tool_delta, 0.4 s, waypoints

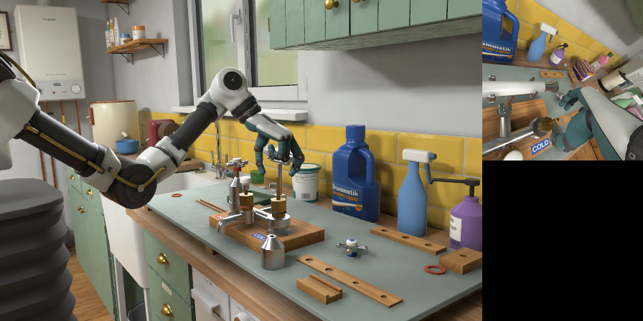R 76 195 941, 0 100 1, 98 0 -22, 55, tips 15 12 124, 24 82 126, 6 81 126, -10 40 66, -21 40 59. Base. Camera 416, -1 18 98, 100 4 0

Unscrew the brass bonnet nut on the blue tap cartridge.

R499501547499499506491t500502500i500496500m500496500r500500501l500500499 B500500500
